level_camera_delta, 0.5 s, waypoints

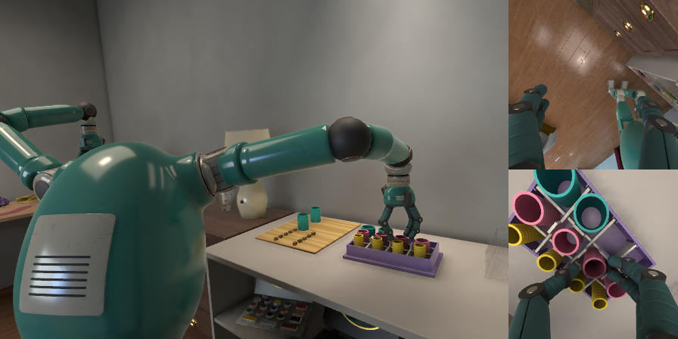R 407 323 848, 2 100 1, 99 -2 17, 41, tips 0 -29 146, 12 29 147, -12 28 147. L -641 104 1173, 0 100 0, 99 0 -17, 126, tips 0 75 145, 12 -74 147, -12 -74 147. Base. Camera 404, -1 12 99, 100 7 0

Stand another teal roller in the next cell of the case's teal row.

R468478543499501500510t500495500i500505500m500506500 L500500500 B500500500
